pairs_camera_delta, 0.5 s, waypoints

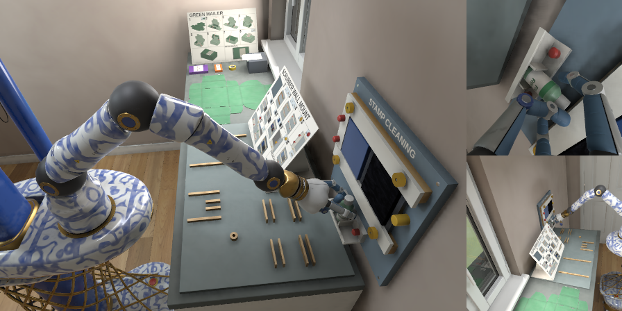R 290 141 783, 83 37 41, 55 -66 -51, 51, tips 0 28 102, 33 15 150, -33 14 150. Base. Camera 801, -4 -74 -67

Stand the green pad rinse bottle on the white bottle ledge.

position x=+0 y=+0 z=+0 grip=-3 thumb thumb_x=+0 thumb_y=+0 thumb_z=+0 index index_x=-3 index_y=+2 index_z=-3 middle middle_x=+3 middle_y=+3 middle_z=-3 | base forward=+0 left=+0 turn_left=+0.0
